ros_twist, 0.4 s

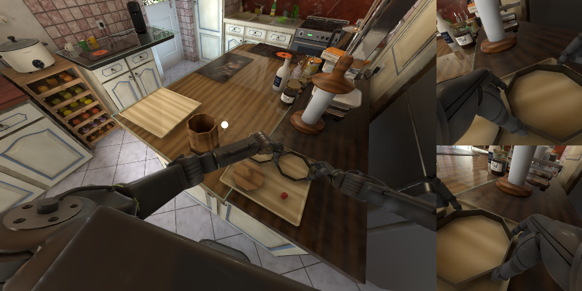R 544 -267 23, 12 44 -89, 97 -26 0, 46, tips 10 -1 105, 11 79 106, 5 37 56, -8 33 50, -17 33 45. L 579 -137 24, -12 -44 -89, -97 26 0, 48, tips 10 2 105, 11 -80 106, 5 -37 56, -8 -34 51, -17 -33 46. Base. Head 18 52. Camera 126 21 611, 58 19 -79, 31 -95 0

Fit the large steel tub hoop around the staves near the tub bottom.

right_twist: {linear: {x: 0.002, y: 0.002, z: 0.055}, angular: {x: 0.00, y: 0.00, z: 0.00}}
right_gripper: {position: 0.031}
right_thumb: {thumb_x: 0.004, thumb_y: 0.002, thumb_z: 0.001}
right_index: {index_x: 0.000, index_y: 0.000, index_z: 0.000}
right_middle: {middle_x: 0.000, middle_y: 0.000, middle_z: -0.004}
right_ring: {ring_x: 0.000, ring_y: 0.002, ring_z: -0.004}
right_little: {little_x: 0.000, little_y: 0.003, little_z: -0.004}
left_twist: {linear: {x: 0.001, y: 0.001, z: 0.057}, angular: {x: 0.00, y: 0.00, z: 0.00}}
left_gripper: {position: 0.034}
left_thumb: {thumb_x: 0.004, thumb_y: -0.001, thumb_z: -0.001}
left_index: {index_x: 0.000, index_y: 0.000, index_z: 0.000}
left_middle: {middle_x: -0.001, middle_y: 0.000, middle_z: -0.004}
left_ring: {ring_x: 0.000, ring_y: 0.000, ring_z: -0.004}
left_little: {little_x: -0.001, little_y: -0.003, little_z: -0.004}
cmd_vel: {linear: {x: 0.000, y: 0.000}, angular: {z: 0.000}}
head: {pan: 0.00, tilt: 0.00}
